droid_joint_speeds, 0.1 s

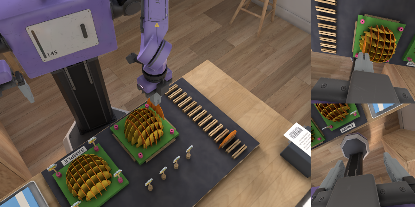R joints 153 59 61 127 91 116 -157, 340 -200 302, 0 0 -100, 0 -100 0, 94. L joints 165 12 17 122 -6 -57 56, 417 181 176, 0 0 -100, 23 -97 0, 1. Torso joints 762. Base. Camera 847 -24 847, -51 24 -82, 44 90 -1

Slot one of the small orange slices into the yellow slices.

[0.00, 0.00, 0.00, 0.00, 0.00, 0.00, 0.00, 0.00, -0.08, -0.03, -0.01, 0.01, -0.05, 0.11, -0.02, 1.00, 0.000, 0.000, 0.000, 0.00]
